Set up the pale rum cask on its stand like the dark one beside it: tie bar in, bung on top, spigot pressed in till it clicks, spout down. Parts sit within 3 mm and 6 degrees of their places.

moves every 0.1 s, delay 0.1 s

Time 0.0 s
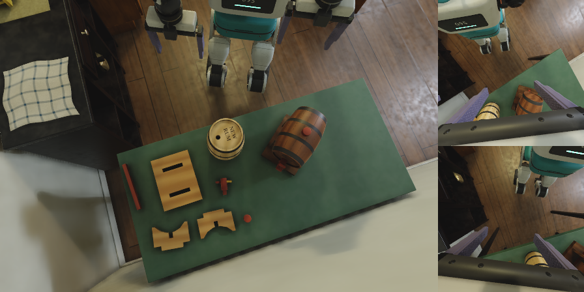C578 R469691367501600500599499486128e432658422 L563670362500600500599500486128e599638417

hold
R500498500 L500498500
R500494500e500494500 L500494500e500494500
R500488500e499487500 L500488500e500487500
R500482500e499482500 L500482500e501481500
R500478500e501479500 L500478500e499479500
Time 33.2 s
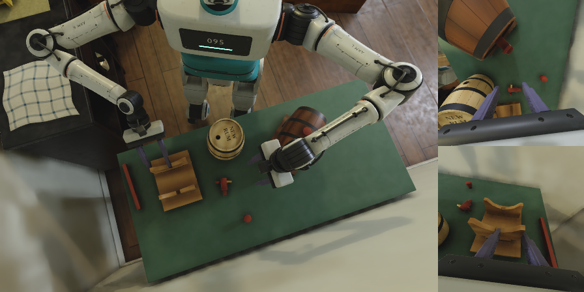C578 R447735277522571433405500469058e370675363 L531717270474596492531501405063e610646318

R500505500
R500505500
R500506500
R500506500
R500505500
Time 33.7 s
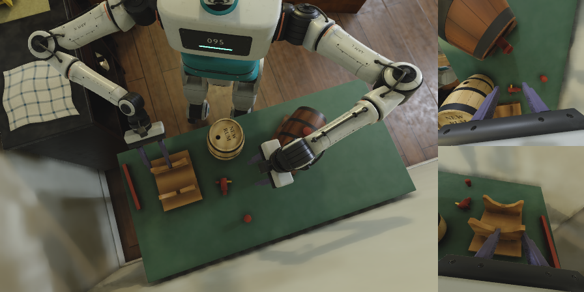C578 R447738276522571433405500470058e371677363 L531717270474596492531501405063e610646318

R500504500
hold
R500501500
hold
hold
R500500500500500500510
R500500500500500500505
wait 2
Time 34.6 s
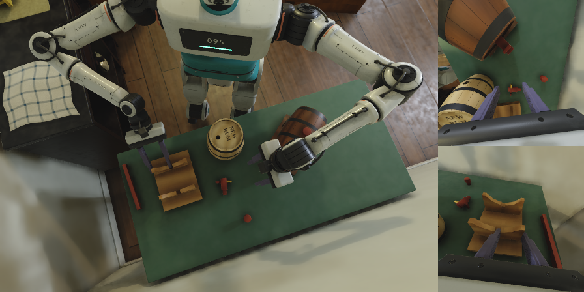C578 R447740276522571433405500469058e371678363 L531717270474596492531501405063e610646318

hold
hold
hold
hold
R499495503
R497489507
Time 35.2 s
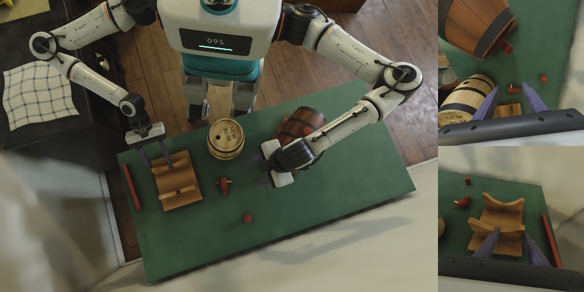C578 R447740276522571433405500469063e371678363 L531717270474596492531501405063e610646318

R495481512
R491477515501499501482e492485518
R479485511506499503500e492482518
R465498505511499504471e494485517
R455508500514498505500e496488513
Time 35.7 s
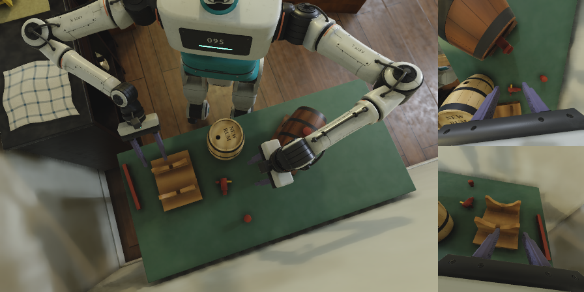C578 R442731282521573435405499469055e368672370 L531716270474596492531501405063e610646318

R450513498516497506500
R448514497518497507500
R450513498517497506500
R462510499513497505500
R475506499509498504500
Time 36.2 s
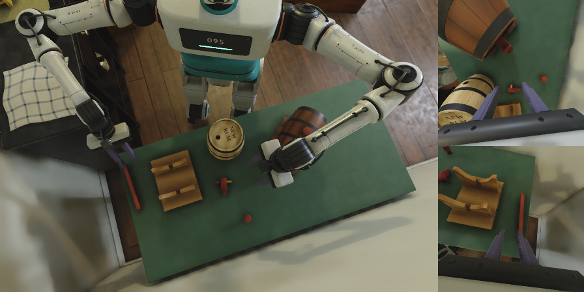C578 R415737281515591460407500464034e367668372 L531717270474596492531501405063e610646318

R488503499
hold
hold
hold
R501506498
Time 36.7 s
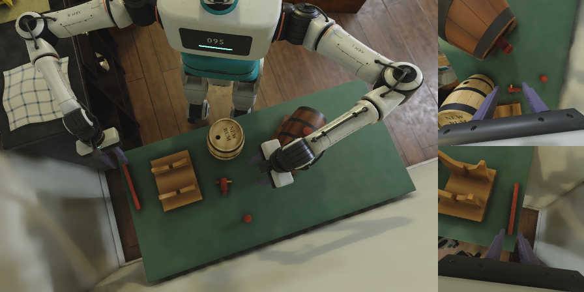C578 R409739281513594468407500462034e367667370 L531717270474596492531501405063e610646318

R503512497
R503516495
R502517494
R502516495
R502513496
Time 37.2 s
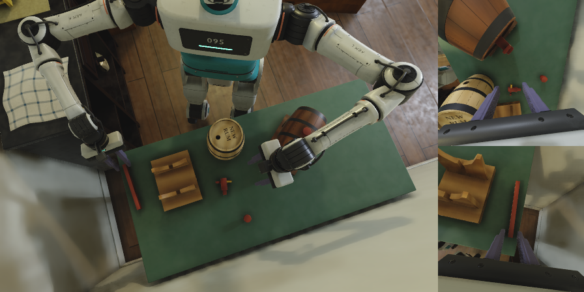C578 R410745279513594468407500462034e368669367 L531717270474596492531501405063e610646318

R501509497
R501505498
hold
R500501500
R500500500500500500466
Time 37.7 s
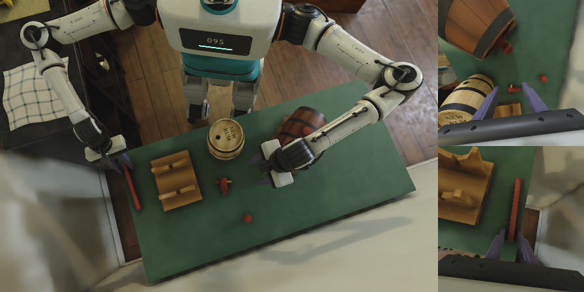C578 R410749278513594468407500462034e369671365 L531717270474596492531501405063e610646318

hold
R500500500
hold
hold
hold
hold
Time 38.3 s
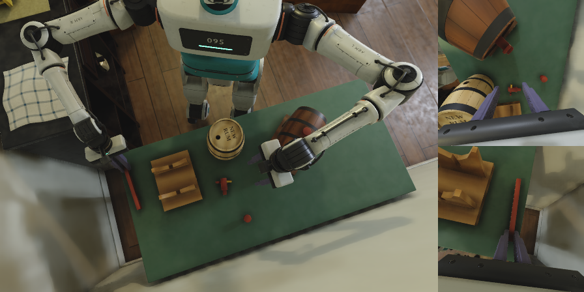C578 R410750278513594468407500462013e369671365 L531717270474596492531501405063e610646318

hold
R500493500
R501484500
R506473501501501498500
R514465502501501497500e499487499
R523462504502501496500
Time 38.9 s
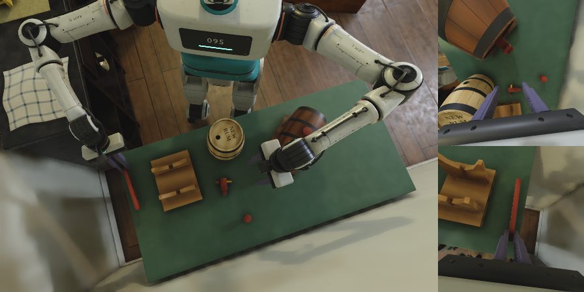C578 R412741278514594468407502463013e369669366 L531717270474596492531501405063e610646318

R531462505502501494500
R538465505502502493500
R542470506502502493500
R546482507502502493500
R548495508502502493500
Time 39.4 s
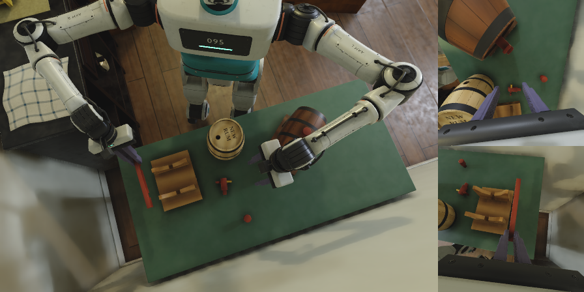C578 R429724281522593471407511466013e370663361 L531716270474596492531501405063e610646318

R547511507503501493500
R542522506503501493500e509507482
R533524505502501494500e507507487 L500500500
R523520504501501496500
R512511502
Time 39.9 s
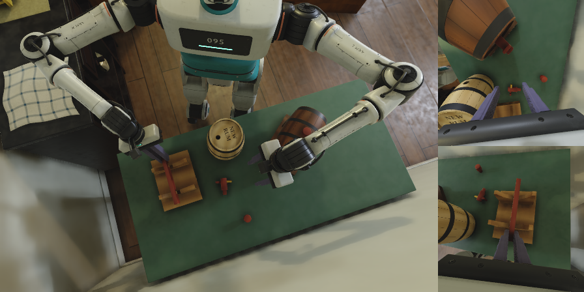C578 R453731284532591475408524470013e375665352 L531717270474596492531501405063e610646318

hold
hold
R499500500
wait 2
R500501500
R500503500
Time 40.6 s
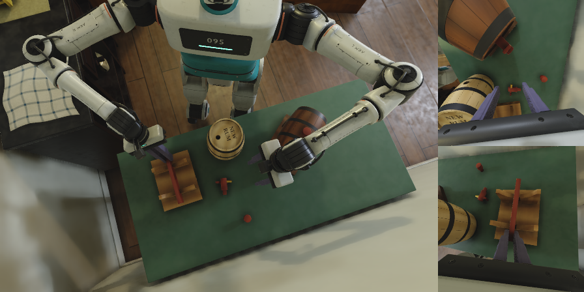C578 R455732285533591475408525470013e376667351 L531716270474596492531501405063e610646318

R499505500500500499500
R499506500
R500506500
R500506500
R500505500
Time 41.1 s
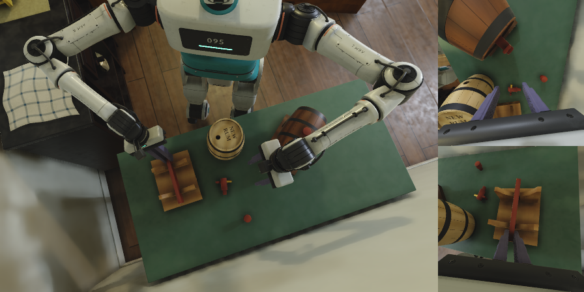C578 R455735285534591475408526470013e375668351 L531716270474596492531501405063e610646318

R499503500
R498502499
hold
R498501499499500501500
R498502499498500505500
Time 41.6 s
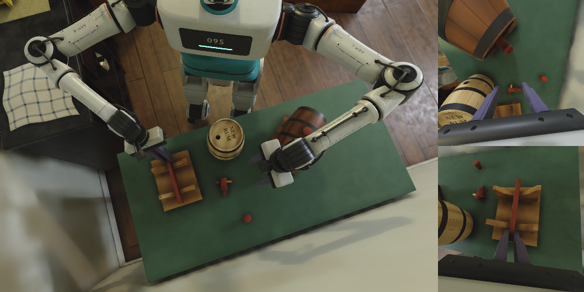C578 R454737284534591475408526470013e375669351 L531716270474596492531501405063e610646318

R499503500497501509500
R499504500497501511500
R499504500496500512500
R500505500497500511500
R500504500497500509500
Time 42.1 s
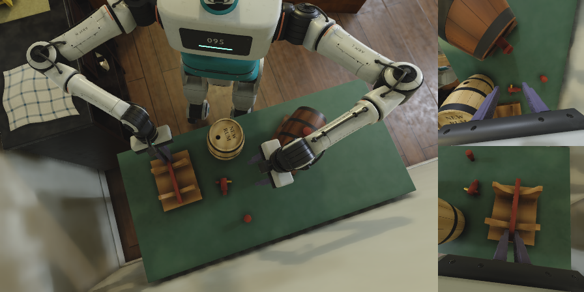C578 R454739285517594469405507469013e379667346 L531717270474596492531501405063e610646318

R501504500498500505500
R501505500
R500506500
R500505500
R500503500
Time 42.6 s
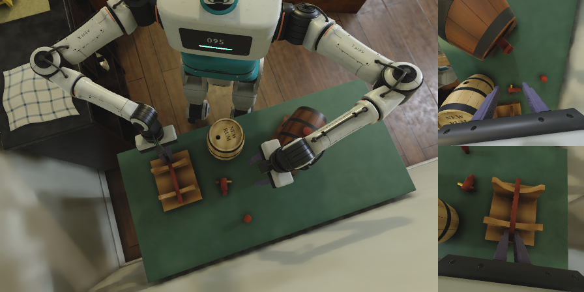C578 R454741284511594467405500469013e381668343 L531716270474596492531501405063e610646318

hold
hold
R501500500500500500521
hold
R500499500
hold
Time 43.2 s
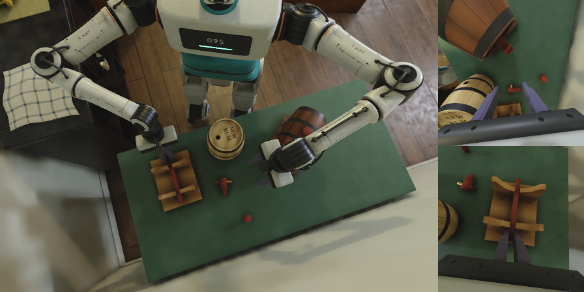C578 R454742284511594467405500469013e381668342 L531717270474596492531501405063e610646318

hold
hold
hold
hold
R499495502e500494500 L501493504500501499500
R499488503 L502485509500503498500
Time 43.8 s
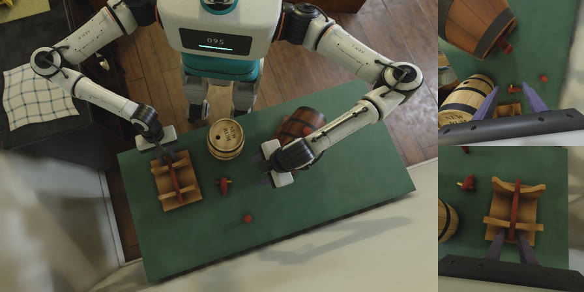C578 R454742285511594467405500469034e381668343 L531716270474596492530501405063e610646318

R498478505 L503473516500505496500
R497472507 L503463521500507494500
R496476506 L502459526500509494500e497478507
R497484504 L500462530500509494540
R499492502 L495469534501509493540
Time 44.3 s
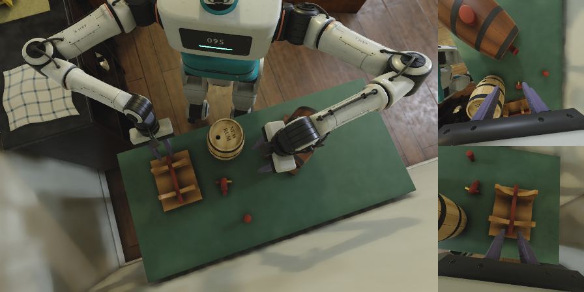C578 R452730287511594467405500469034e379662345 L532699281482598494519498402063e610639321

L489477537501509493540
L478493534501509493540
L468508529502508494540e468484486
L461516520502509494525e458486481
L459517511502509494500e452490479
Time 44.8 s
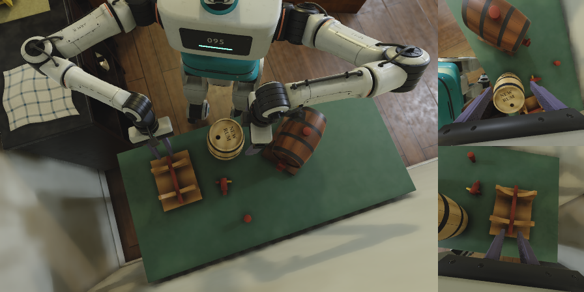C578 R452729288511594467405500469034e379662346 L521694299493600498502498400117e601629319

L464513505502507496500
L472509502501505497500
L485504501
hold
L500500500500500501500
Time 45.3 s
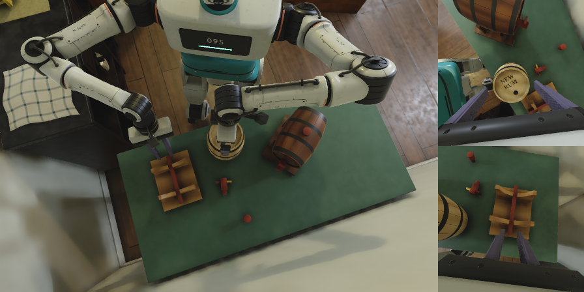C578 R452729288511594467405500469034e379662346 L507699301501600500492500400128e581626311

hold
L500501499
L500505499
L500511499
L500515500
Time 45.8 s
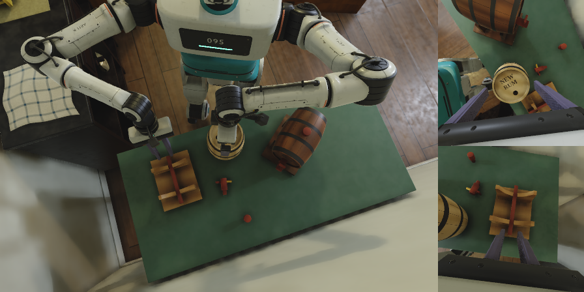C578 R452729288511594467405500469034e379662346 L507701301500600500492500400128e581627311

L500516500
L500514500
L500511500
L500508500e500500500
L500505500
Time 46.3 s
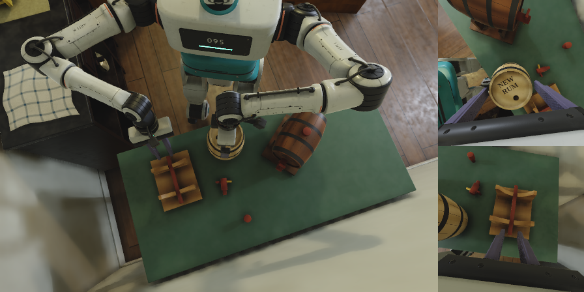C578 R452729288511594467405500469034e379662346 L507708301500600500492500400128e581630309

hold
hold
L500500500500500500480
hold
hold
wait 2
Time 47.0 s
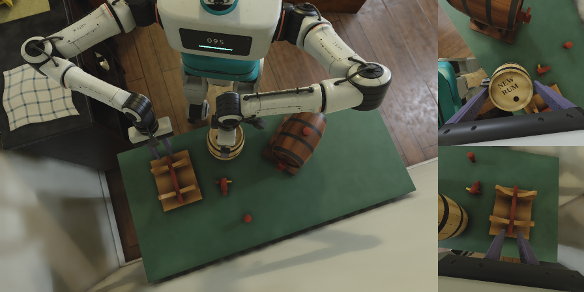C578 R452729288511594467405500469034e379662346 L507709301500600500492500400120e581630309

hold
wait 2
L500500500500507500500
L500500500500515500500
L500501500500522500500
L501501500500527500490
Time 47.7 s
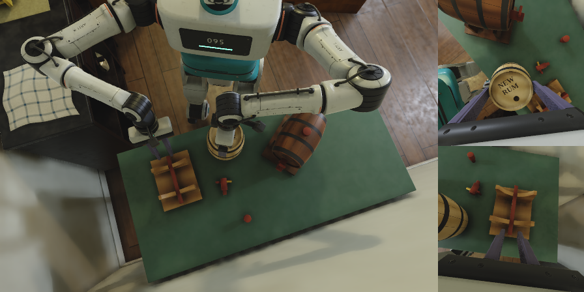C578 R452729288511594467405500469034e379662346 L507708301500600500478500402120e581631308

L501502500500530500490e501506497
L501503500500530500490
L500504500500530500500
L500505500501531499500
L500505500500531499500e499507497
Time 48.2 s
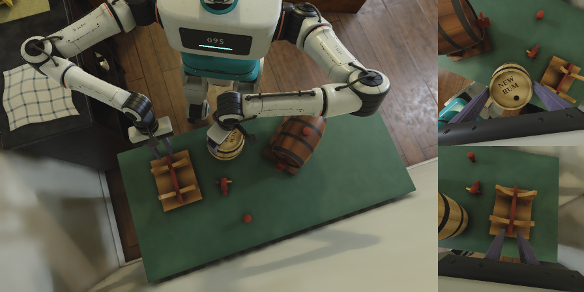C578 R452729288511594467405500469034e379662346 L507708301499600500432499427119e582634307

L501505501500531500500e500506498
L501505501500531500500e501506498
L501505500500531500500
L501506500501530499500
L501506500500529499500
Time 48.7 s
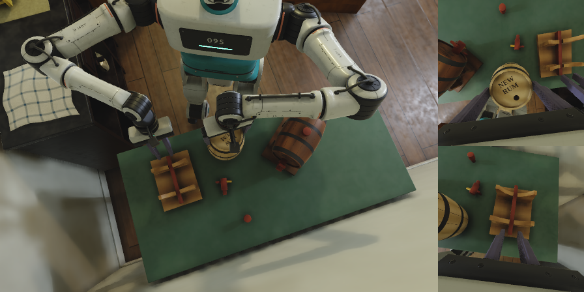C578 R452729288511594467405500469034e379662346 L507707301500600500403500474118e582637306

L500506501500525500500
L501506501500521500500
L501507501501512500500
hold
L501507500
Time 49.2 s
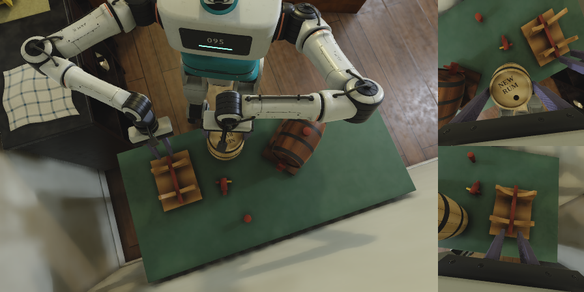C578 R452729288511594467405500469034e379662346 L507707301500600500400500506118e582640304

hold
L501507500500502500510
L501506500
hold
hold
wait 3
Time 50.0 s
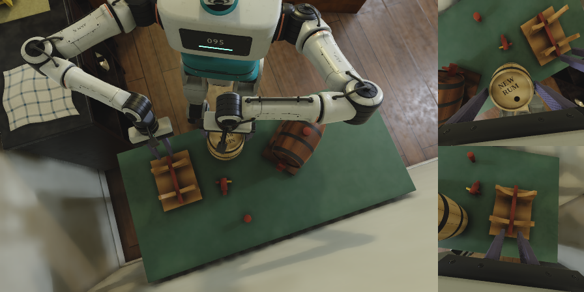C578 R452729288511594467405500469034e379662346 L507709301500600500400500507127e582641304

hold
hold
R502498501502503497500 L500494500
R505496501504507495500 L500486500500499500500e499491503
R509492502506511491500 L500477499500498500500e500487505
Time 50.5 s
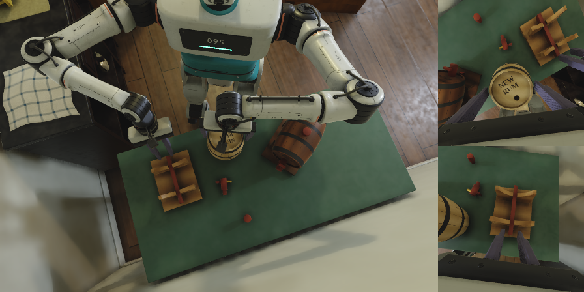C578 R453728288513594469404504472034e379662346 L507707301500600500400500508127e582640304

R513490503508515488500 L501473497500496501500e501487506
R514490503511518487500 L503477489501489503500
R516490503512518488500 L507484481501482505500
R518493503512518488500 L510489478502478507500
R519496503513518489540 L512489478502476508500
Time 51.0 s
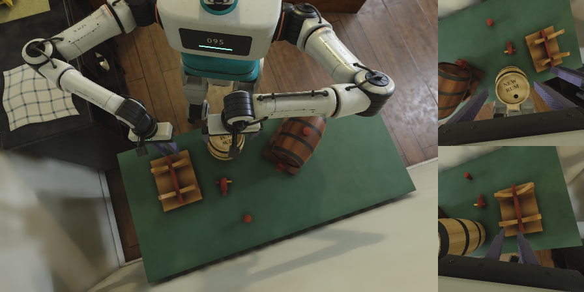C578 R460723289525595480404526505034e380662344 L509696295494600500401494487127e585636307

R519499503514518489540 L515489481503475507500e524502510
R519501504514518490540 L518491486504475507500e526502512
R519504504514518490540 L519499495505476507500e530506514
R519505503515517491540 L519509504505476507500
R518507503516517492540e507505492 L514518510506476507500
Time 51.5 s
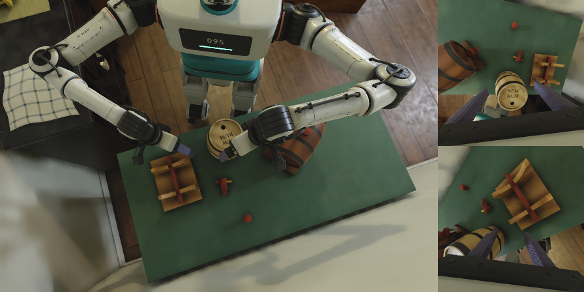C578 R470723291538592493417537541074e384664340 L517692288481598502416485447127e599638313

R517507503516517492540 L510523511507476507500
R517508503517517493531 L508525512507476507500
R517508504518516494500 L506526512508476507500
R517507504518516495500 L505526511509477508500
R517506503518516495500 L505526511510477507500e520515516
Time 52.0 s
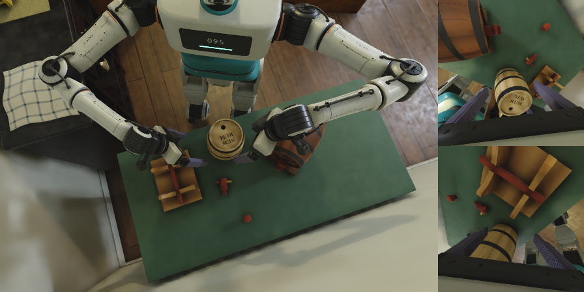C578 R480727293551586509443526578128e388668335 L523705294465594502456485412127e614647321

R518505503518515495500 L504526511511478507500e518514516
R516505503518514496500 L503524510510479507500e516514516
R513503502514510498500 L503519508508484505500
R508502502509506499500 L503512505506490503500
R504501501504503499500 L501506502503495502500
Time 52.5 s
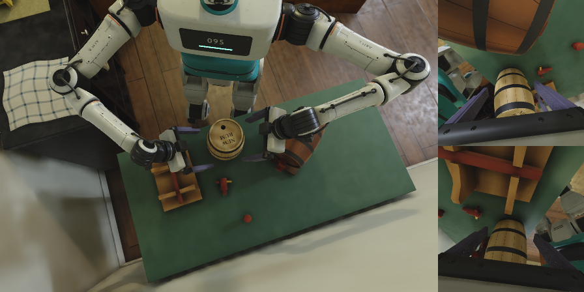C578 R489729294560577521465502594128e393673331 L525717299454589503492499400127e624655329

hold
hold
hold
R505502502 L496503500500500499500
R510504504 L491506501
R513507505 L487508501
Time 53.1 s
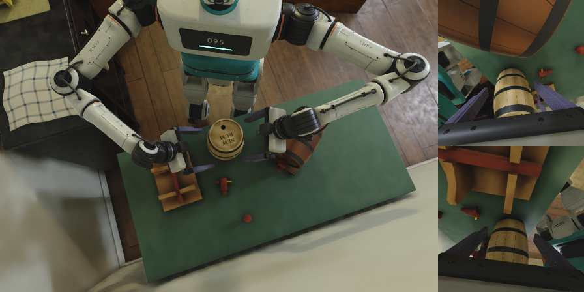C578 R490730295561577521467500594128e394673331 L524719300453588503495500400127e624656330

R514507505 L487508501
R512506505 L488507501
R510505503 L490506501
R507504502 L493504500
R505502501500500500482 L496503500500500500482
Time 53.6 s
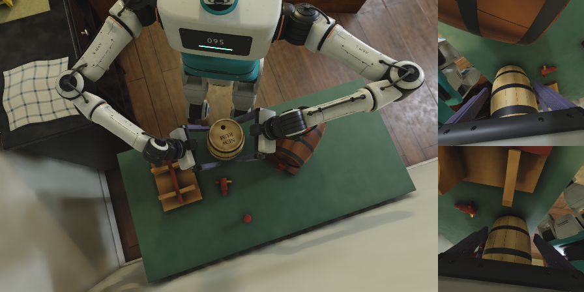C578 R497733297561577522467500594128e397675329 L518723300453588503495500400127e620656324

R506498501 L495504499
R507496501 L493505499
R505496501 L495503500
hold
hold
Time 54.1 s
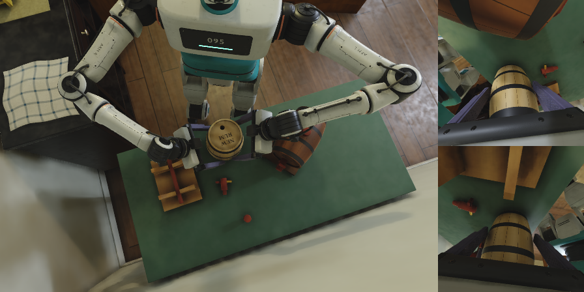C578 R499733298559578521466500594127e398674328 L516724300454589502495500400120e618656322

hold
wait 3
R505495501 L496499500
R505490500 L495495500
R505483500499500498500 L494487499499500501500
R504476499498501496500 L493480498496500502500
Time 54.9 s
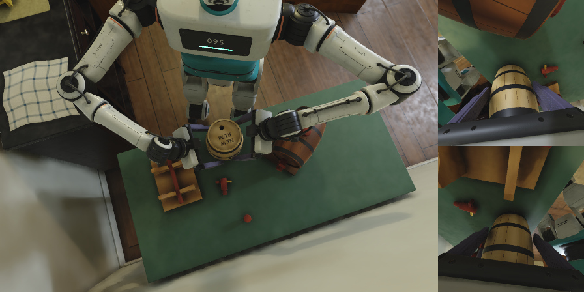C578 R498732297558578521466500594124e398674328 L516723300455589503495501400120e618656322

R499472495493501493500 L487477496491501502500e496486499
R494472490488500490500 L481477492486501501500
R491472487485499488500 L478477490482502501500
R490471486484499487500 L477477489481502501500
R490471486484499487500 L476478488480503501500
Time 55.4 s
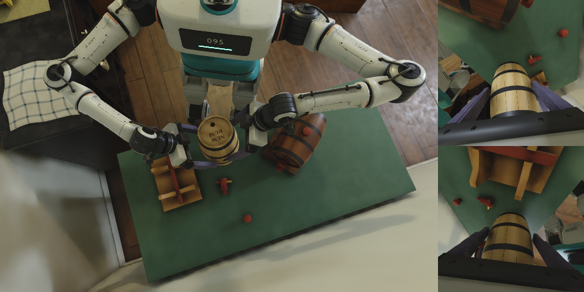C578 R492721292567574505468523592123e390671334 L510711296455588485494480402119e615648321

R490472486483499488500 L475479487480503501500
R489473486483498488500 L475479487481504501500
R489473486483497488500 L474480487481504500500e478484489
R488474486483497488500 L474482486481504500500e475483490
R487475486483497488500 L473484485481504500500
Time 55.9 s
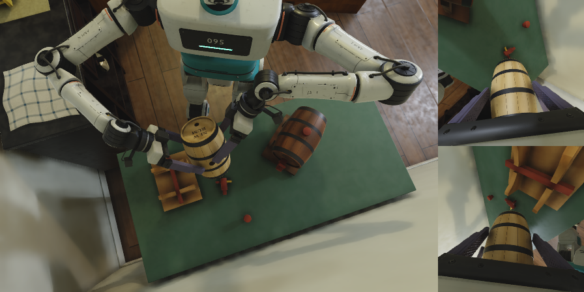C578 R483710282579559484472557577122e379675347 L499700290456579458488448415119e605639316

R487476486483497489500 L473486484481505500500
R486478486483497489500 L473488483481505499500
R486482486482496489500 L471491483481505499500
R485485485482496489500 L470494482481506498500
R485489486482495490500 L471499482481506498500
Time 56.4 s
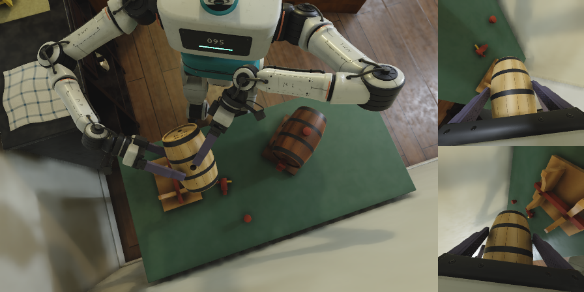C578 R471702272588538471481583552121e375682356 L486694283454563438480424438119e590634310

R485493487483495490500 L471503482481506498500
R486497488483495490500 L472507482482506497500e467509487
R486500488482495490500 L473510482482506496500e468511488
R488504490482495491500 L475514482482506496500e468516489
R490507491483495492500 L477517483482506496500e470518490
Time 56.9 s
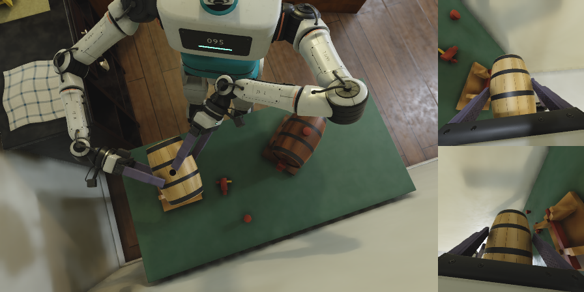C578 R459703263593516467491597523121e378695358 L474697276450546426471411465119e573638303

R494506495486495493500 L481514486485505496500
R498503499490495494500 L485510490489504497500
R503499503495496496500 L491503492
R507496505 L496499494
L498497495497500500500
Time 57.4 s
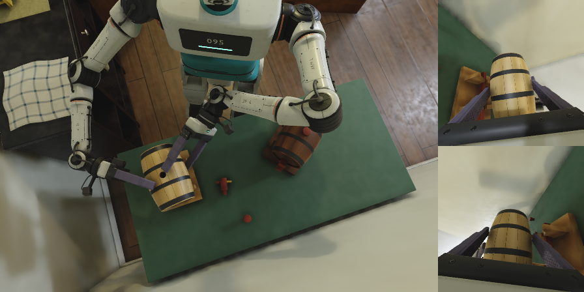C578 R452708258595501468499600500121e385703354 L466705272446533423463408486118e563645300

hold
hold
R508495506501498498500 L497498495498501500500
R508496506501499498500 L498499495498502500500
R508497507501500499500 L498500495498504501500
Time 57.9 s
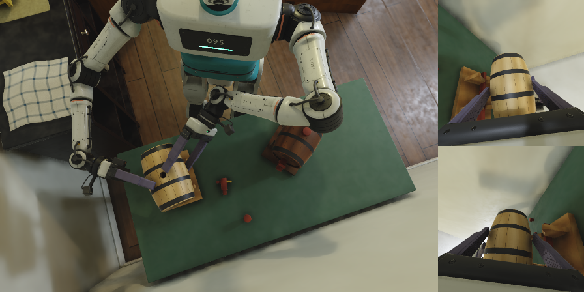C578 R452709258594501467499600500121e384703355 L466705272446533423463408486118e563645300

R508498508502502499500 L498501495499505501500
R508501509502502499500 L498504495499505501500
R508503508501501498500 L498506495498505500500
R508506507501499498500 L498509495498503500500
R509509506 L497512495
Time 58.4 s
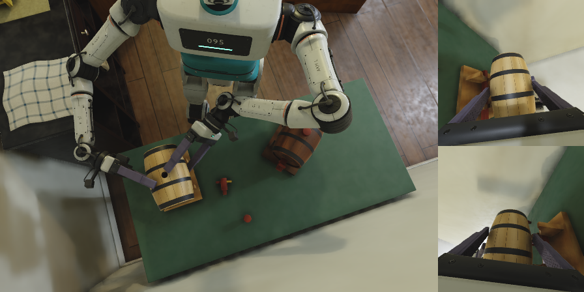C578 R452712259591503459498600501121e382705360 L467708271439533428463408489118e569647300

R509509506 L497512495
R509507506 L497510496
R509504506 L497507496
R508503506 L496506495e494504498
R508501506 L496504495
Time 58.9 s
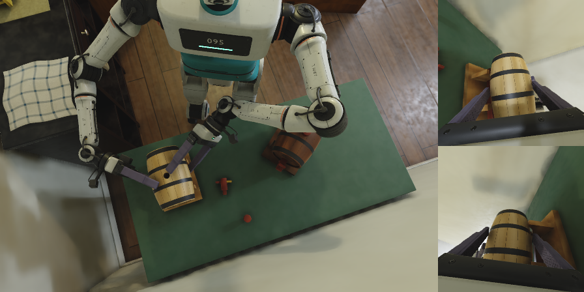C578 R452718259591503459497600501121e383707361 L467715272439533429463408489118e569652299

R509498506 L497501495
hold
L496500495
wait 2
R506497504500497498510 L497500496499500500510
R504498503500498499500 L498500497
R502499501500499499500 L499500499
R501499501500500500500 L500500500500500500500
